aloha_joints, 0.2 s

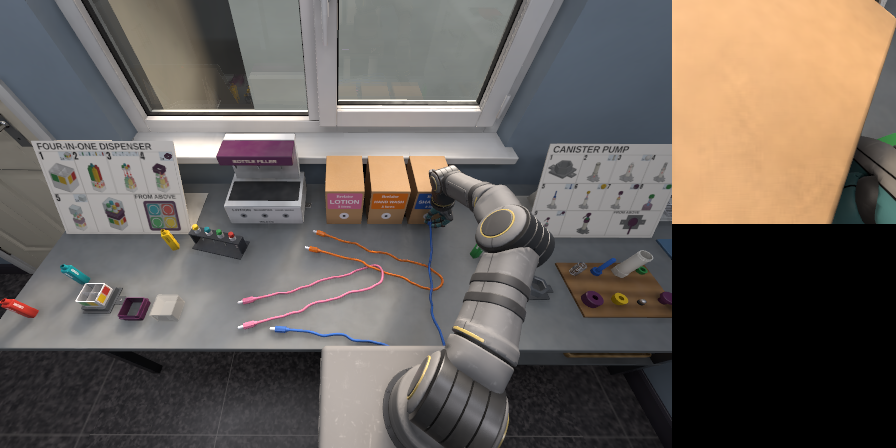R joints 35 69 38 64 -56 59 114, 588 -147 49, 16 41 -90, -14 -89 -43, 9, tips 12 29 104, 21 52 106, 6 50 106. Torso joints 587. Base. Head 0 52. Camera 13 158 773, 62 0 -79, 0 -100 0
[0.612, 1.207, 0.662, 1.118, -0.977, 1.024, 1.985, 0.11, 0.012, 0.029, 0.104, 0.021, 0.052, 0.106, 0.006, 0.050, 0.106, 0.587, 0.000, 0.000, 0.000, 0.001, 0.908]

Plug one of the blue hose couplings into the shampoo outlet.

[0.584, 1.238, 0.669, 1.039, -0.961, 1.057, 1.971, 0.00, 0.015, 0.051, 0.095, 0.018, 0.039, 0.101, 0.005, 0.038, 0.100, 0.588, 0.000, 0.000, 0.000, 0.002, 0.908]
